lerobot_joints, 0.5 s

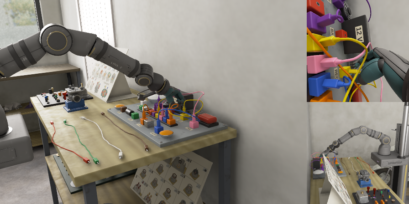R joints 10 59 7 65 36 5 -83, 726 -64 57, 35 -36 -86, 85 51 13, 12, tips 13 22 104, 13 57 105, 5 36 62. Torso joints 579. Base. Camera 137 -942 378, 45 85 -26, 87 -48 -6
{"j1.pos": 10.5, "j2.pos": 59.2, "j3.pos": 6.7, "j4.pos": 64.9, "j5.pos": 35.9, "j6.pos": 5.0, "j7.pos": -83.1, "grip.pos": 15, "thumb_x.pos": 12.9, "thumb_y.pos": 22.1, "thumb_z.pos": 104.2, "index_x.pos": 12.8, "index_y.pos": 57.0, "index_z.pos": 105.2, "middle_x.pos": 5.3, "middle_y.pos": 36.2, "middle_z.pos": 62.1, "t1.pos": 579.5, "forward.pos": 0.0, "left.pos": 0.0, "turn_left.pos": 0.0}

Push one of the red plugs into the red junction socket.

{"j1.pos": 8.3, "j2.pos": 53.5, "j3.pos": 4.5, "j4.pos": 70.1, "j5.pos": 36.2, "j6.pos": 5.3, "j7.pos": -80.9, "grip.pos": 14, "thumb_x.pos": 13.2, "thumb_y.pos": 21.9, "thumb_z.pos": 104.4, "index_x.pos": 12.4, "index_y.pos": 56.7, "index_z.pos": 105.2, "middle_x.pos": 5.2, "middle_y.pos": 36.2, "middle_z.pos": 62.3, "t1.pos": 579.5, "forward.pos": -0.1, "left.pos": 0.0, "turn_left.pos": 0.0}
